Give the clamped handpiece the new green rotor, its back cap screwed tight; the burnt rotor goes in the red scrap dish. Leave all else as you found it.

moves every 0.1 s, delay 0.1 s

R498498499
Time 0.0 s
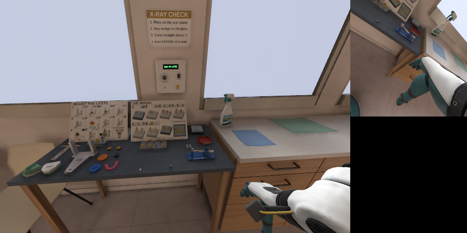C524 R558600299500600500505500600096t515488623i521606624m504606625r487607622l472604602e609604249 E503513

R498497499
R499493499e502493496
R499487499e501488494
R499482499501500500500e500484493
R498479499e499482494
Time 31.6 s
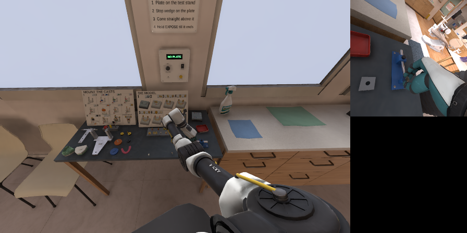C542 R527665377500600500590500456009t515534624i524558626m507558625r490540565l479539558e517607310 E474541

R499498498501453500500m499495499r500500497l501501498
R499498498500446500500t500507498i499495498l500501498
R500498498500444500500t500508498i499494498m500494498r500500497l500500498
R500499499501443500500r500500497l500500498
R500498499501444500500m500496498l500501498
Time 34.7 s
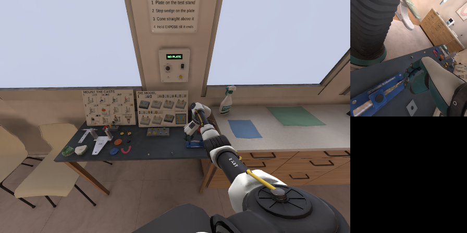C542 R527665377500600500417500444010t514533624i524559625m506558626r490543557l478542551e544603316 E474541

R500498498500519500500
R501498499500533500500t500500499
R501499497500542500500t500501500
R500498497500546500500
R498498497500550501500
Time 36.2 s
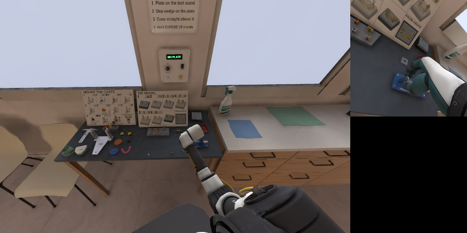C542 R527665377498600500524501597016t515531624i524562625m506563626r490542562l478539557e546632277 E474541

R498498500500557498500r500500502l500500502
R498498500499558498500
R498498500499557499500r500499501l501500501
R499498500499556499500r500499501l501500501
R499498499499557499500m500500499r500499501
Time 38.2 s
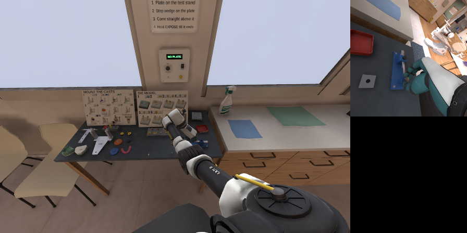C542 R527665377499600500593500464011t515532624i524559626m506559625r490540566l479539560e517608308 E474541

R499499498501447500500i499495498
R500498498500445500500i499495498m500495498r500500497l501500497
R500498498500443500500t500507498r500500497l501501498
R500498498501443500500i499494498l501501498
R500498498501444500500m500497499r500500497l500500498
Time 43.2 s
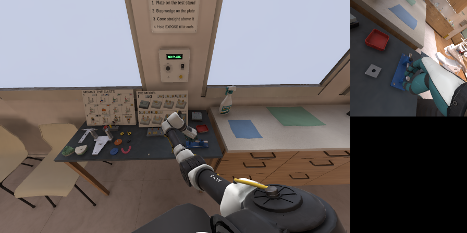C542 R527665377499600501598501481016t515531624i523563625m507563625r490540565l478540558e519616300 E474541

R500497498499529499500r500501501l501500501
R500497498499511500500
Rr500500501
R500497498500500500500l500499501
hold
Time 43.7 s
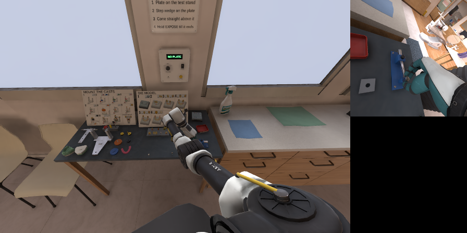C542 R527665377500600500586500449016t515531624i523563625m507563625r490540566l479540559e517604312 E474541

Rt500504500i500496500m500496500
R499499499500499500500m500495500
R500499498500498500500t499504500i500496500m500495500
R500498498501497500500t499499500i500497500m499500500
R500498498501496500500t500504499i500499499m500499499r500500499l500500499
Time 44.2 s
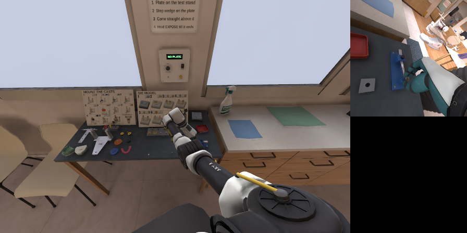C542 R527665377500600500587500450011t515534625i524560625m507559626r490540566l478539560e517604311 E474541

R499498498500493500500t501509497i500497499m500497498r500500497l501500497
R499498499500489500500t501507498i500499499m500497499
R500498499500474500500i499498499r500500497l501501497
R500498498500458500500i499497499r500500497l501500497
R500498498501448500500m500496499r500500497l500500498
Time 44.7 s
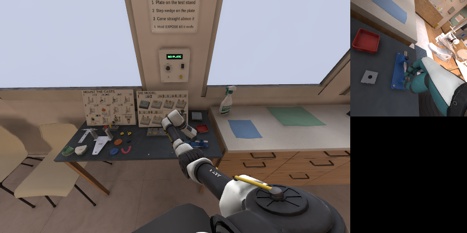C542 R527665377499600500598500479009t516535624i523559625m506559625r490540563l479539556e518611305 E474541

R500498498501444500500t499507498r500500497l500500498
R500499498501443499500t499508498m500496498r500501497l500501498
R500499498500444499500i500497499l500501498
R500498499500443500500r500501498l500501498
R500498499500443500500r500501498
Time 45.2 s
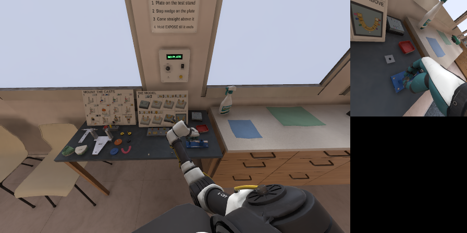C542 R527665377500600499569500572008t516535624i524559625m506558625r490540559l479540553e529629284 E474541

R500498499501444500500i499497499l500501499
R500499499501443501500
R500498499500444501500r499501499l500501499
R500498500500447501500
R499498500500449501500
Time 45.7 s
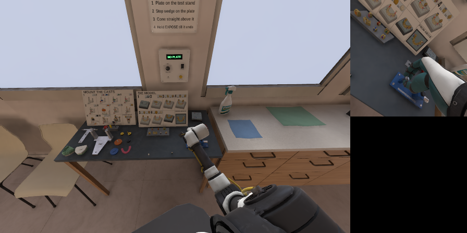C542 R527665377501600500474500597008t516536624i524559625m506559625r490542557l478542551e553631277 E474541

R499498500499450501500r500502499
R499498500499450501500
R500498500499451501500
R500498500499451501500
R499498500499450501500
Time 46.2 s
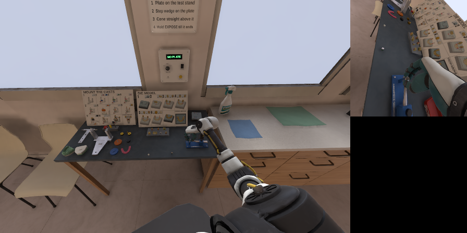C542 R527665377501600501408501539008t516536624i524559625m506559625r490543556l478542551e566621290 E474541

R499498500499449501500
R499498500499453501500
R499498499499458500500
R499498499499462500500
R498497498499474500500
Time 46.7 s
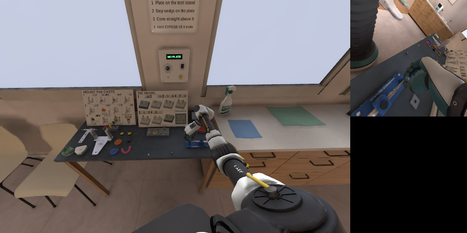C542 R527665377500600501410501457008t516536624i524559625m506558625r490543556l478542551e551609310 E474541

hold
R499497497499498499500
hold
R499498498
hold
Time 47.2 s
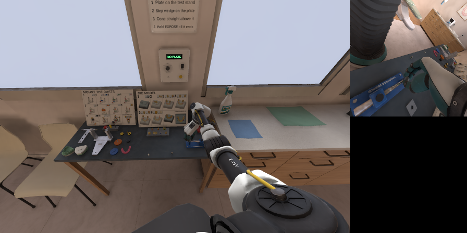C542 R527665377500600500418500443008t516535624i524559625m506558625r490543556l478542551e544603316 E474541

hold
R499498498500501500500t499506498i500498499m500498499
R499498498500503500500t499502499i500499500m500499500
R499498498500506500500t500499500i500501500m500501500
R500498498500512500500t500498500i500503500m500503500
R500498498500525500500t500498500i500503500
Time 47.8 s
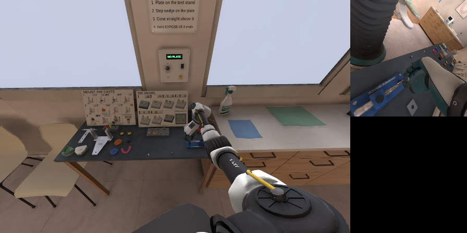C542 R527665377500600500416500446010t516534624i524559625m506559625r490543556l478542551e545604315 E474541

R501498498501537500500
R501499497501544500500t500499500i499500500m500501500r500499501l500499501
R500498497500548501500t500499500m500501500r500498504l500498504
R499498497500551501500r500499504l500499503
R498498498501551501500r500500503l500500503
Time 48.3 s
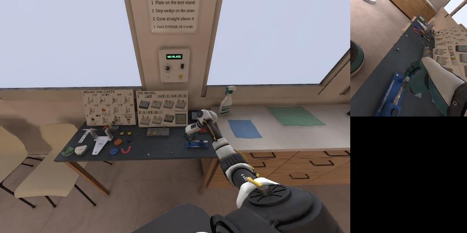C542 R527665377501600500400501509015t516532624i523562625m506562625r490542557l478541552e562616299 E474541

R498498499501550501500i501501500r500500502l501500502
R499498499501549500500
R499499499501550500500t499499500r500499503l500500502
R499499500501551499500m500501500r500498503l500500502
R499499500500552499500r500499503
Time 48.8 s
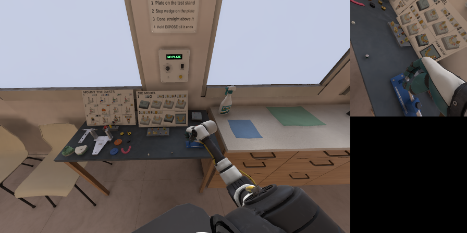C542 R527664377499600500447500585016t516531624i524563625m506562625r490541562l478540556e563627281 E474541

R498499499500553499500
R498499500500555499500r500500502l501500501
R499499500500557499500
R499499500500557498500
R498499500499557498500l500499501
